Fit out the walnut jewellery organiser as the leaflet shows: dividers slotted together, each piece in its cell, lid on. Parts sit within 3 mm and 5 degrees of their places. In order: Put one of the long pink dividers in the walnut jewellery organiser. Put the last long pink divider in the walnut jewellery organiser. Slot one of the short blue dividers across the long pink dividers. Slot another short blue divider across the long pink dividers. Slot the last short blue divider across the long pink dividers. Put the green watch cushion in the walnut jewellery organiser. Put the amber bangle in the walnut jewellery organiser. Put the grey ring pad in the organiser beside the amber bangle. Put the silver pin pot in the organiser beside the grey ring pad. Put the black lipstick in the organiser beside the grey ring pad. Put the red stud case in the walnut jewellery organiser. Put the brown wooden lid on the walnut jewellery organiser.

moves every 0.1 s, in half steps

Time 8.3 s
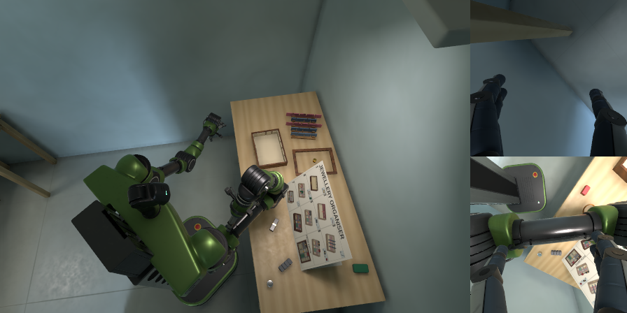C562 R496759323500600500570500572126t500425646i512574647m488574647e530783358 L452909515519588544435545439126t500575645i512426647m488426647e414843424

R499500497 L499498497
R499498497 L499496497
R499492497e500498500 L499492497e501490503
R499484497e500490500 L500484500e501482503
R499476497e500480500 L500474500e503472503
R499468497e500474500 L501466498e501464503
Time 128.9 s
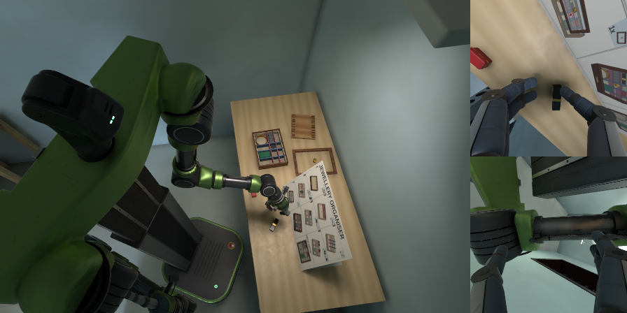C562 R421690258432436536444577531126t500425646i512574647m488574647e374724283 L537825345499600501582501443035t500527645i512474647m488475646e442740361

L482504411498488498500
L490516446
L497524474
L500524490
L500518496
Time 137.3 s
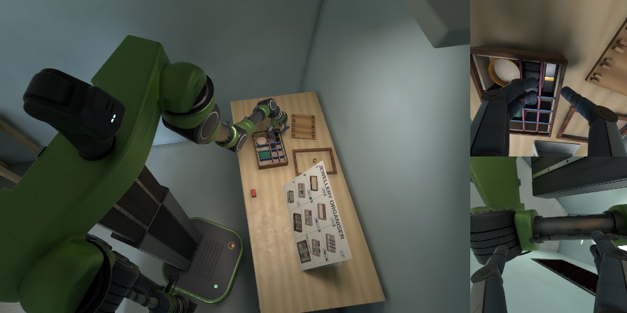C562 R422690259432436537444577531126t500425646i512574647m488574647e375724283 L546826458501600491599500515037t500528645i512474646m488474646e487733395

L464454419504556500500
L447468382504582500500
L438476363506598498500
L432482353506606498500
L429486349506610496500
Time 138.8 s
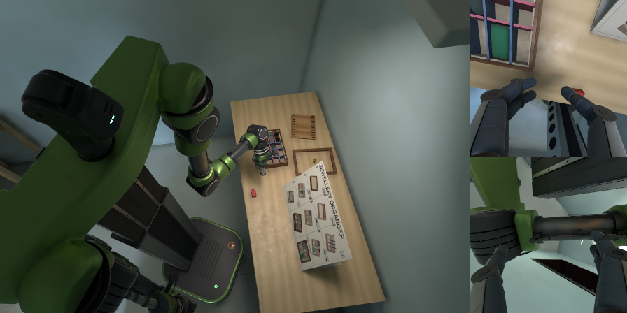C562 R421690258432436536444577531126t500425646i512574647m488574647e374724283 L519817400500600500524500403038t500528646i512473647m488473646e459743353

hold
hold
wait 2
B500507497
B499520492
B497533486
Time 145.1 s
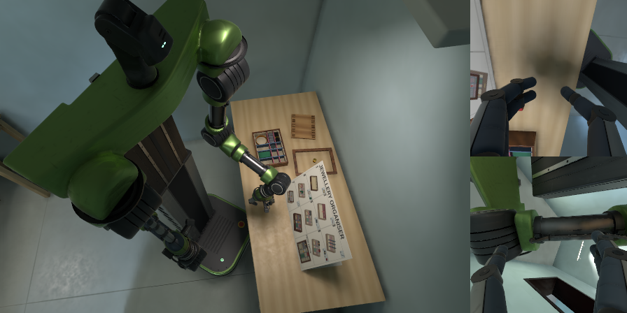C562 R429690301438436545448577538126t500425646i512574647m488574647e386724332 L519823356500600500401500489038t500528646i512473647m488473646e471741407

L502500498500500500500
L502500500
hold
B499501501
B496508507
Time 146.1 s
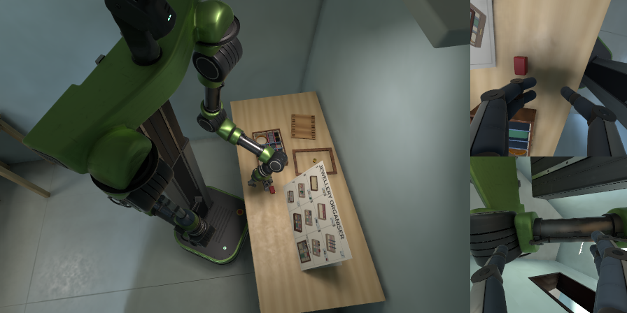C562 R435690321433436537444577531126t500425646i512574647m488574647e387724346 L518824385500600500403500477038t500528646i512473647m488473646e464741431

B476541538
B482529529
B491515516
hold
hold
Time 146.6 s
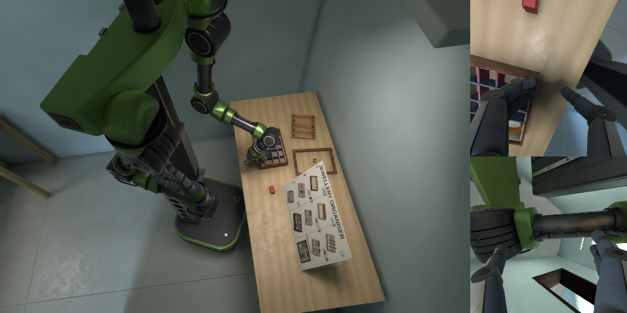C562 R437689338430436531442577526126t500425646i512574647m488574647e390724359 L514823408501600499405500469038t500528646i512473647m488473646e457741448

hold
hold
hold
hold
hold
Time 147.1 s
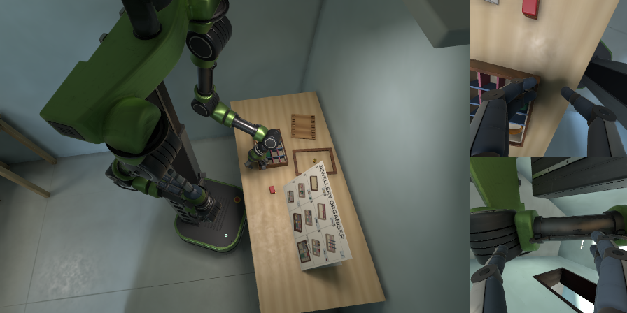C562 R438690336430436531442577526126t500425646i512574647m488574647e389724357 L514823407500600500405500469038t500528646i512473647m488473646e457741448

hold
hold
hold
hold
hold
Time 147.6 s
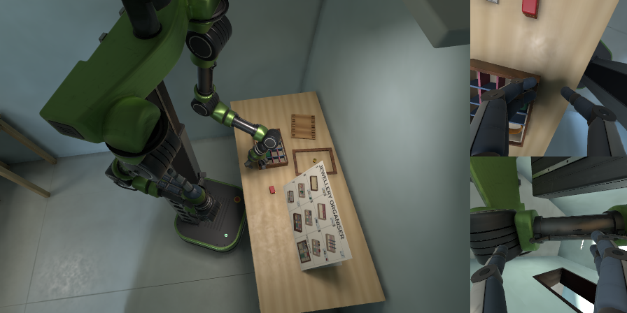C562 R438690336430436531442577527126t500425646i512574647m488574647e389724357 L514823407500600500405500469038t500528646i512473647m488473646e457741448

hold
L510500486500502500500
L525500467500504500500
L544500439500506500500
L561500420500510500500
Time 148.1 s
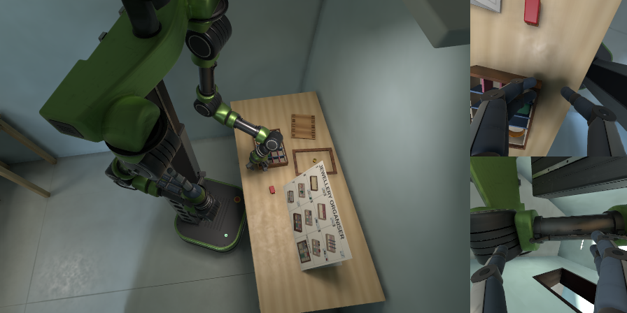C562 R437690336430436531442577526126t500425646i512574647m488574647e389724357 L517824403500600500404500470038t500528646i512473647m488473646e461742446

L573500400500512500500
L581500392500512500500
L575502398500512500500
L565506412498510500500
L542514441
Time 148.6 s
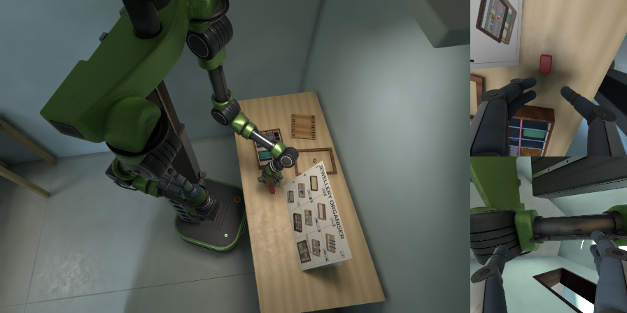C562 R438690336430436531442577527126t500425646i512574647m488574647e389724357 L532824384500600501402500478038t500528646i512473647m488473646e482743434

L523522469
L506526488
L502524498
L498516500500500500500
L500508502
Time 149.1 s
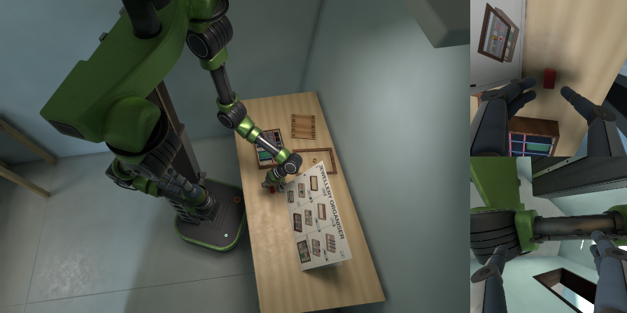C562 R438690336430436531442577527126t500425646i512574647m488574647e389724357 L535829379500600500402500479038t500528646i512473647m488473646e487742430

hold
hold
hold
hold
L498520500
L496540498t500495500i500505500m500504500
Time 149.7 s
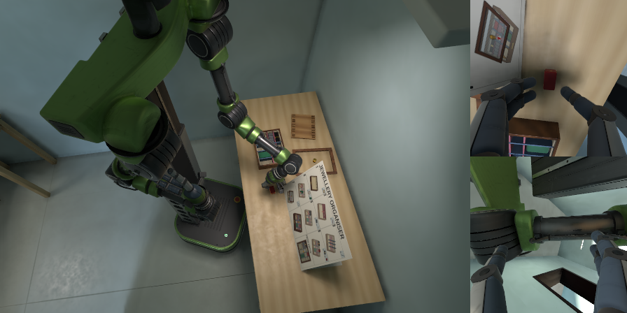C562 R438690336430436531442577527126t500425646i512574647m488574647e389724357 L535831379500600500402500479037t500528646i512473647m488473646e487742430

L496552498t500494500m500505500
L498552498t500494500i500506500
L498538500t500494500i500506500m500505500
Lt500494500i500505500m500505500
Lt500494500i500506500m500505500
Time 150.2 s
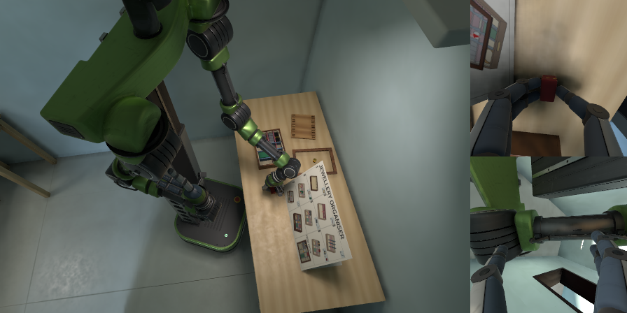C562 R438690336430436531442577527126t500425646i512574647m488574647e389724357 L535839379500600500402500479022t500519646i512480647m488480647e491741427

Lt500499500i500501500m500501500
Lt500495498i500504499m500502499
L500496502t500492496i500506497m500505498
L500478502t500489496i500509497m500508498
L500452502500502500500
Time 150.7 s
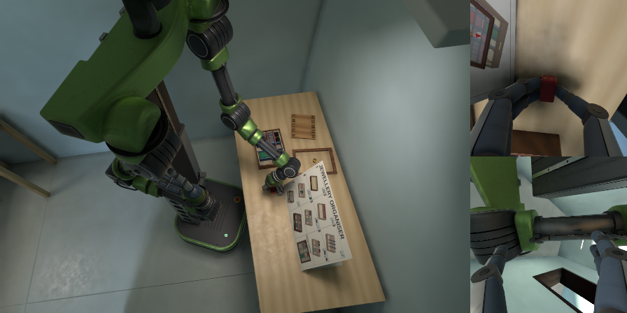C562 R438690336430436531442577527126t500425646i512574647m488574647e389724357 L535837379500600500402500479019t500517645i512481647m488480647e491741427

L502426512500514494500
L505414528500532488500t500491497m500508497
L510430552501558478500
L516456571499580470500
L518480581497596472500
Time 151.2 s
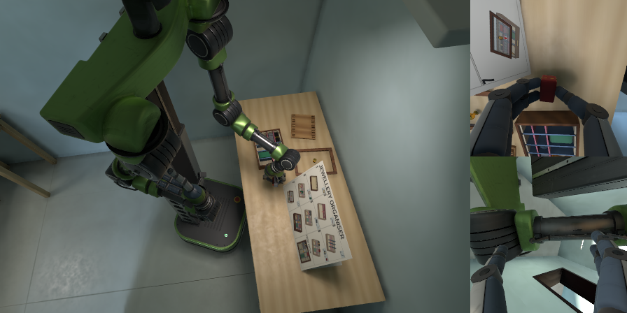C562 R438690336430436531442577527126t500425646i512574647m488574647e389724357 L537824387512599497401512512019t500517645i512481647m488481646e482743434

L520492581497606478500
L520498577496610486500
L518498573498614492500
L518498571502614498500
L518498567504614500500
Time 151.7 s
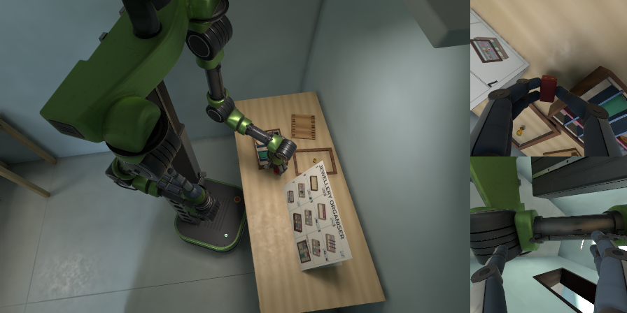C562 R438690336430436531442577527126t500425646i512574647m488574647e389724357 L541824401513598483438521575019t500517645i512481647m488481646e474743440

L518498565508614500500
L518496563508614500500
L516496561512614500500
L516496559512614500500
L514496556514614498500
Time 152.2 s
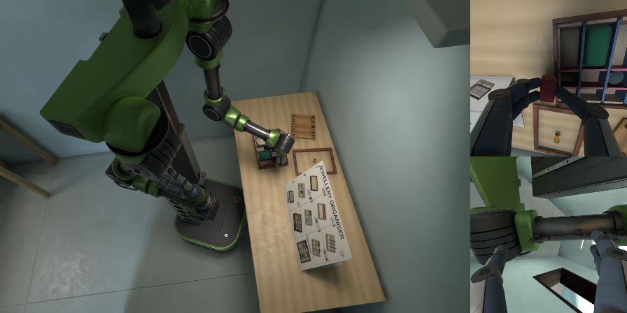C562 R438690336430436531442577527126t500425646i512574647m488574647e389724357 L545823413498599484509516598019t500517645i512481647m488481646e470743442

L514494556514612496500
L514494556514612492500
L514494556512612490500
L514496556510614490500
L514496556508612488500
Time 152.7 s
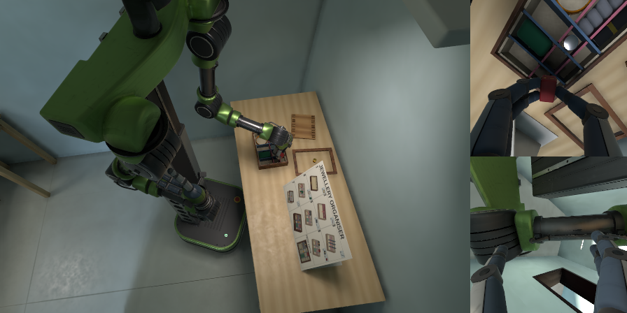C562 R438690336430436531442577527126t500425646i512574647m488574647e389724357 L548822425494600495577508564019t500517645i512481647m488481646e461742445

L512496552506604488500
L513498546506592488500
L509506536504568490500
L507514524502546490500
L504522514
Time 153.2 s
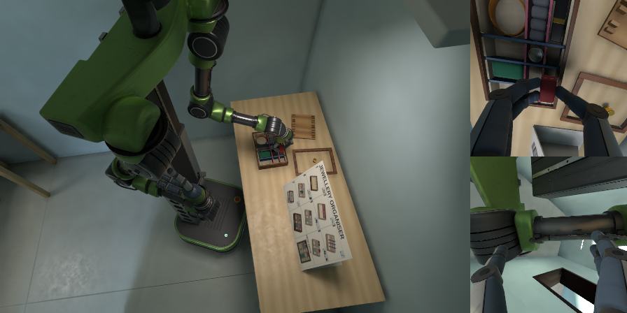C562 R437690336430436531442577527126t500425646i512574647m488574647e389724357 L550823432499600499599501517019t500517645i512481647m488481646e452741444

L502524506
L500518502
L500510500
hold
hold
hold
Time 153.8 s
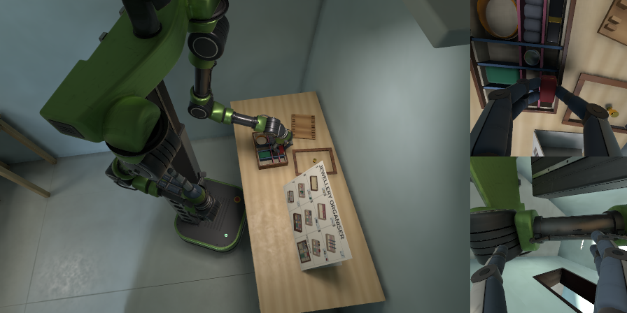C562 R438690336430436531442577527126t500425646i512574647m488574647e389724357 L550826433500600500599500514019t500517645i512481647m488481646e452741443

L500508500500500504500
L502514500502500506500
L502518500
L502518500t500494498i500507498m500506498
Lt500498499i500502499m500502499
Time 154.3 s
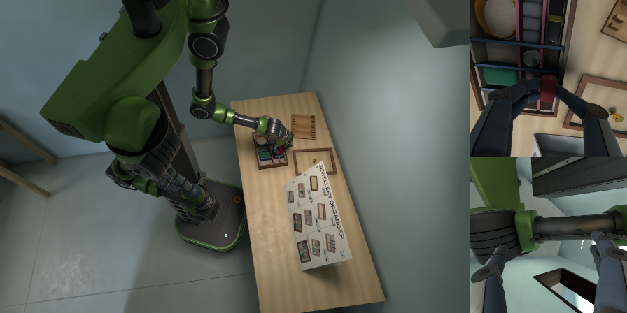C562 R438690336430436531442577527126t500425646i512574647m488574647e389724357 L550829433498600500599502514019t500517645i512481647m488481646e454741443

Lt500501500i500499500m500499500
L500502500t500502500i500498500m500498500
Lt500503500i500497500m500497500
Lt500503500i500496500m500496500
Lt500503500i500498500m500498500
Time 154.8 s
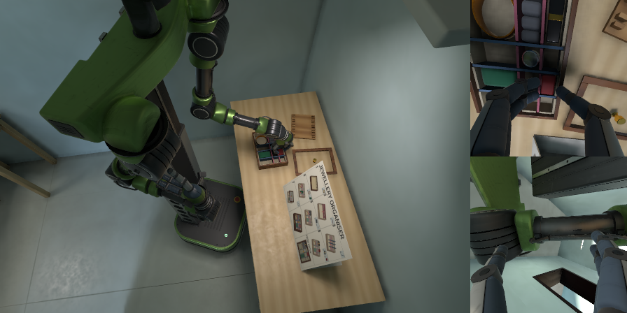C562 R437690336430436531442577527126t500425646i512574647m488574647e389724357 L550830433498600500599502514026t500521645i512478647m488477646e455741443

Lm500501500
Lt500502500m500501500
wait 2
Lt500501500
L498496500t500505500i500496500m500496500
L498482500t500506500i500495500m500495500
L500466498
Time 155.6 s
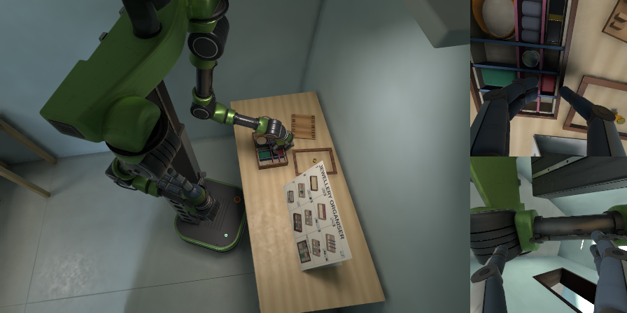C562 R438690336430436531442577527126t500425646i512574647m488574647e389724357 L550829433498600500599502514035t500527645i512474647m488475646e455741443

L512456486
L523454475500500498500
L529464469m500499500
L529478471
L521490481500500498500
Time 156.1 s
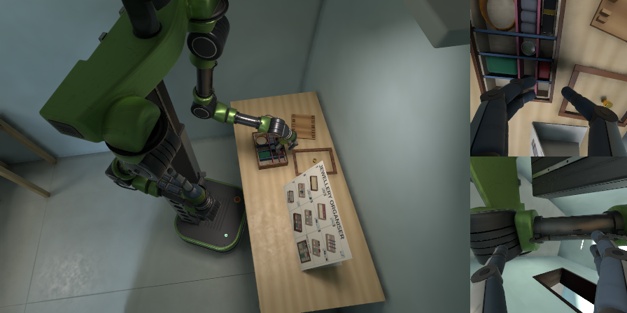C562 R437690336430436531442577527126t500425646i512574647m488574647e389724357 L554821429499600500599501514040t500529645i512472647m488472646e456742444

L512496490
hold
hold
hold
L520500497t500496500i500505500m500504500
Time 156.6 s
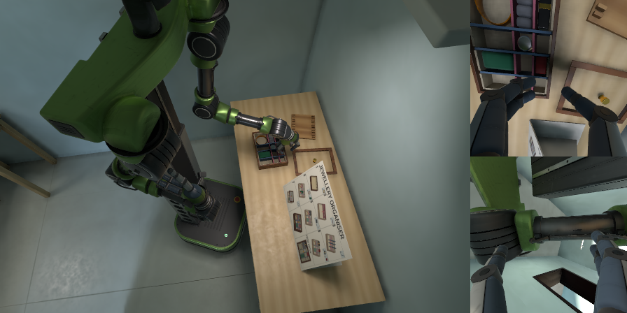C562 R438690336430436531442577527126t500425646i512574647m488574647e389724357 L555821428499600500599501515040t500529645i512472647m488472646e458742444

L546502491500504500500t500495500i500506500m500505500
L585504485500506500500i500506500
L613508479498510500500t500499500i500501499m500501500
L639508476498512498500t500497499i500503499m500502499
L651508475498512498500t500498500i500501500m500503500
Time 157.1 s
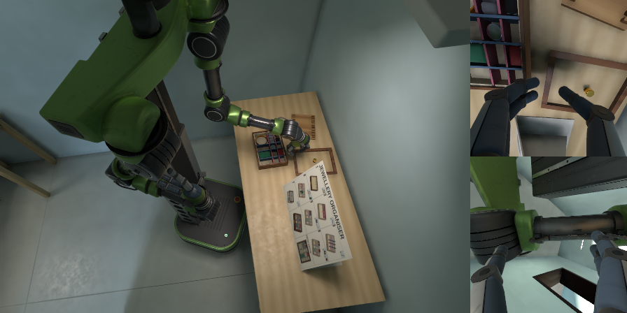C562 R437690336430436531442577527126t500425646i512574647m488574647e389724357 L572822425499600500599501510030t500524645i512478646m488477646e473743440

L647508475500512498500t500497500i500503500m500502500
L629510478500510498500t500495499i500505499m500504500
L591518483500508498500t500500501i500500501m500501500
L552524492i500499500
L522526497t500502501
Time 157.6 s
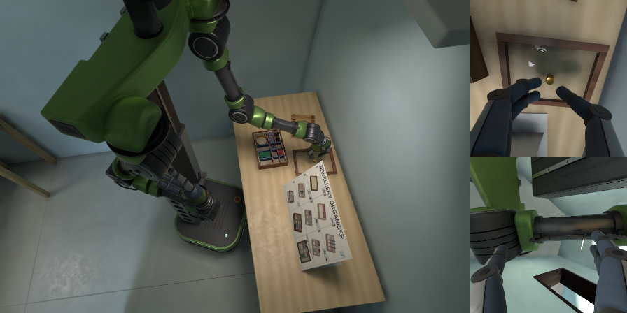C562 R438690336430436531442577527126t500425646i512574647m488574647e389724357 L595826421500600500600500503024t500522646i512480647m488480646e498740435

L506524500i500499500
L500516500
hold
hold
hold
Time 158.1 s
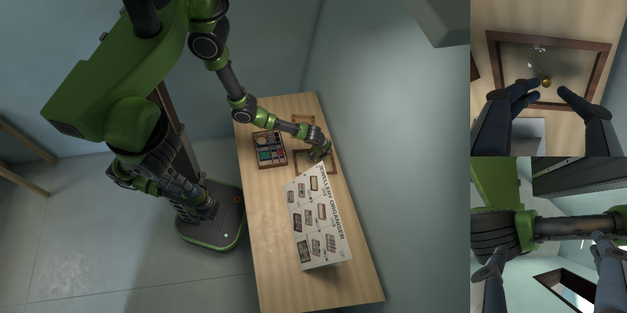C562 R438690336430436531442577527126t500425646i512574647m488574647e389724357 L596829420500600500600500503026t500522646i512479647m488480646e500739435

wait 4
L496498500
hold
hold
hold
L498516500500502502500
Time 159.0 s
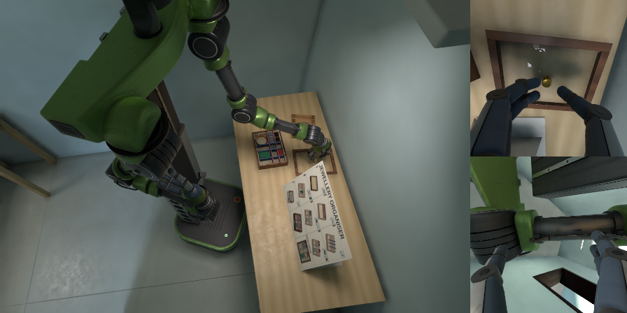C562 R438690336430436531442577527126t500425646i512574647m488574647e389724357 L596829420500600500600500503026t500522646i512479647m488480646e500739435

L498534498t500495500i500504500m500503501
L498546498t500494500i500505500m500504501
L498544500t500494500i500505500m500504500
L498532500t500494500i500505500m500506500
L498516500t500494500i500505500m500506500
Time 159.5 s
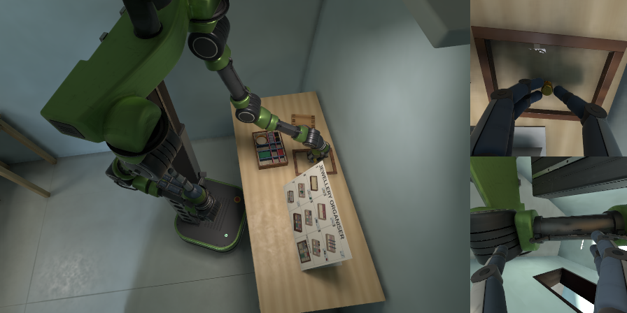C562 R438690336430436531442577527126t500425646i512574647m488574647e389724357 L596837420499600500600501502014t500515646i512485647m488484647e505737434

Lt500494500i500505500m500505500
Lt500494497i500504498m500505498
Lt500483491i500513494m500514494
Lt500473483i500522489m500522489
Lt500470481i500524488m500524488
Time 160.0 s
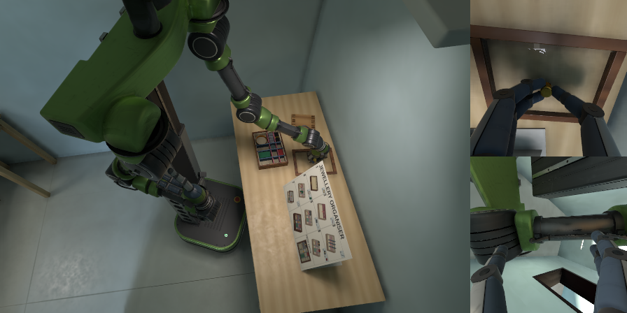C562 R438690336430436531442577527126t500425646i512574647m488574647e389724357 L596837420499600500600501502007t500511645i512487646m488487646e505737434

L498494500t500471482m500524488
L498476500t500472483
L496450502500498500500
L482424505500484500500i500524488
L464410513500466502500
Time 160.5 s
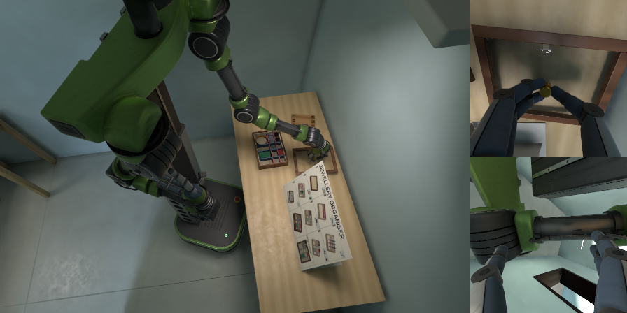C562 R438690336430436531442577527126t500425646i512574647m488574647e389724357 L595832420499600500600501504006t500510644i512487646m488487646e501739435

L433424522500438504500
L407446529500414506500
L387470537498398506500
L377484542498390506500
L366490548498386504500
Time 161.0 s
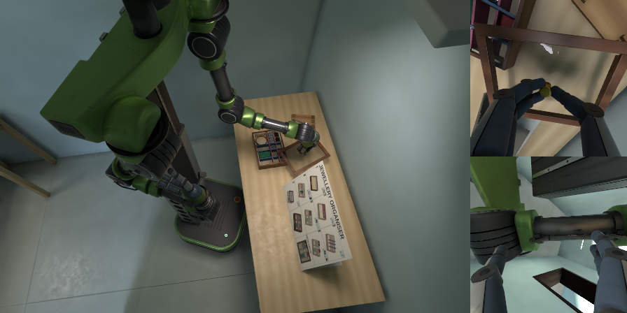C562 R438690336430436531442577527126t500425646i512574647m488574647e389724357 L578821426496600497583505556006t500510644i512487646m488488646e484743437

L356492552500384504500
L348492555500384502500
L342492557500386502500
L348494553500394502500t500473485i500525488m500524488
L362498548500406502500
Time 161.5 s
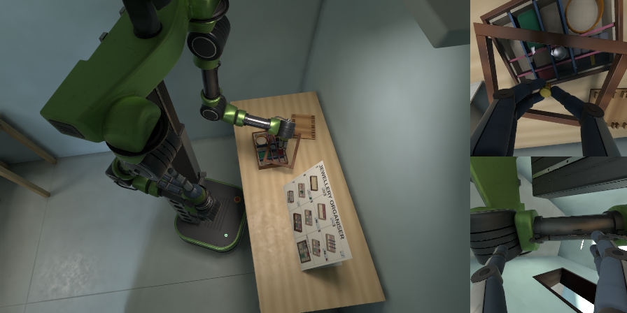C562 R438690336430436531442577527126t500425646i512574647m488574647e389724357 L548820436499600493520507598006t500510644i512487646m488488646e464743442

L397506537500430502500
L431516524500454502500
L464522513500474502500
L484524506
L494518502500496502500
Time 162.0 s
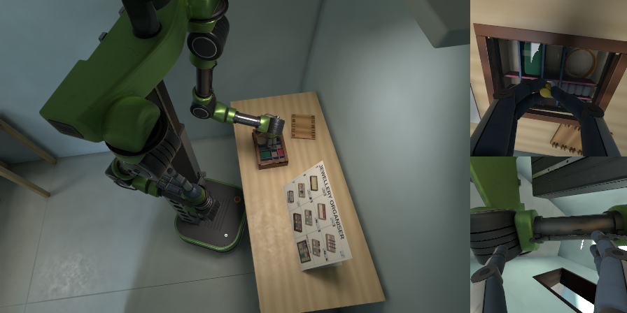C562 R437690336430436531442577527126t500425646i512574647m488574647e389724357 L534823441501600493486507599006t500510644i512487646m488488646e455741444

hold
hold
hold
hold
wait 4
L502500498
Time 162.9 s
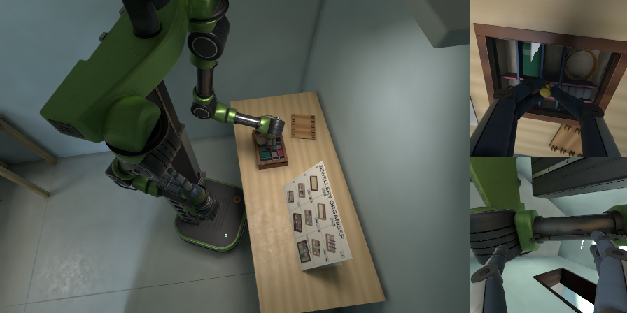C562 R438690336430436531442577527126t500425646i512574647m488574647e389724357 L534824441501600493486507599006t500510644i512487646m488488646e456741443

hold
hold
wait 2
L500504500500498500500t500474485i500526486m500524487
L500508500500494498500
L500512500
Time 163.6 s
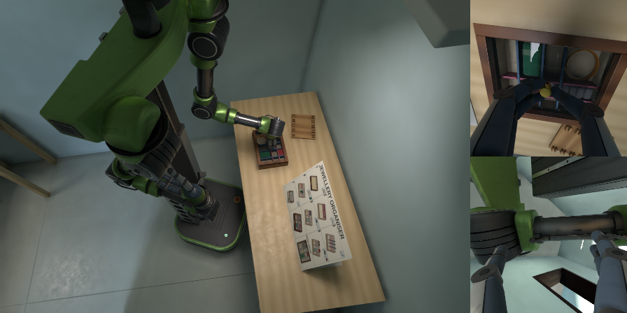C562 R438690336430436531442577527126t500425646i512574647m488574647e389724357 L535825441501600493485507599006t500510644i512487646m488488646e456742443

L498514500
L498514500
L498514500t500477488i500522489m500520490
L498510500t500490496i500510497m500509497
Lt500501500i500499500m500499500
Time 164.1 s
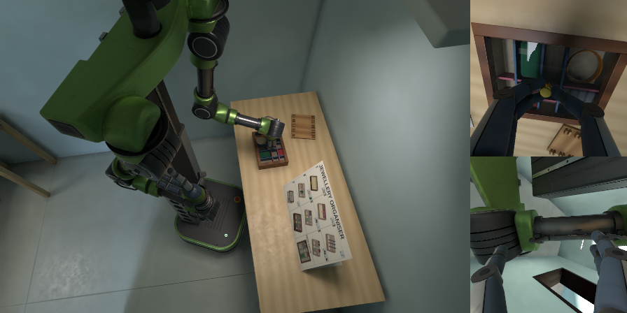C562 R438690336430436531442577527126t500425646i512574647m488574647e389724357 L535828441502600493484507598007t500511644i512487646m488488646e457742443

Lt500502500i500498500m500498500
Lt500502500i500497500m500497500
L500502500t500503500i500497500m500497500
Lt500507500i500494500m500494500
Lt500508500i500494500m500493500
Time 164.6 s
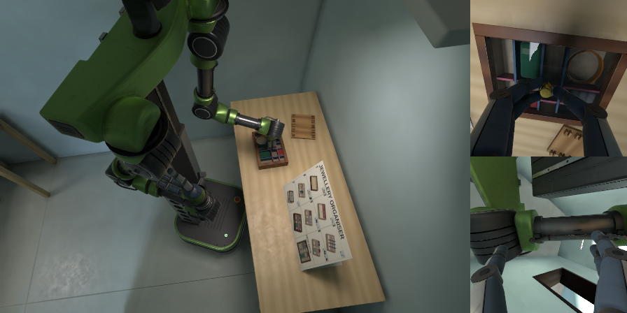C562 R438690336430436531442577527126t500425646i512574647m488574647e389724357 L534828441502600493484507598017t500516645i512482647m488483646e457742443

Li500497500m500496500
Lt500503501
hold
hold
L500484500t500507500i500493500m500493500
L496468500t500513500i500487500m500487500
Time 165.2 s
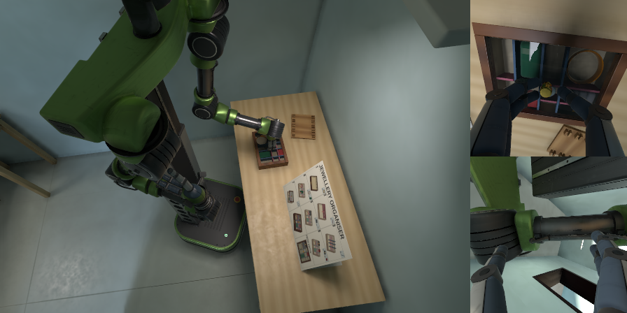C562 R438690336430436531442577527126t500425646i512574647m488574647e389724357 L535828441502600493484507598029t500524646i512478647m488478647e457742443

L482452499
L460446499
L430446498504500502500
L404450497506500502500
L388454499506500502500
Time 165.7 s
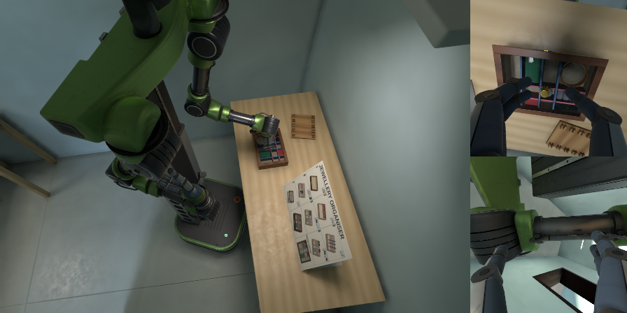C562 R438690336430436531442577527126t500425646i512574647m488574647e389724357 L526818441501600495483506598052t500535646i512466647m488466647e447739447

L386456498506500502500
L396462499506500502500
L410468499506500502500
L432476500
L452482501
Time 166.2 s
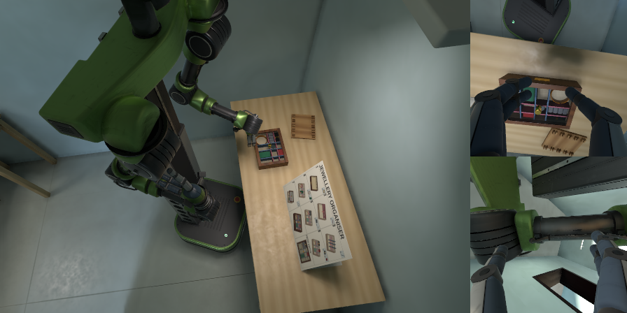C562 R437690336430436531442577527126t500425646i512574647m488574647e389724357 L506811441501600499484501599052t500535646i512466647m488466647e433732459

L472490501
hold
hold
hold
hold
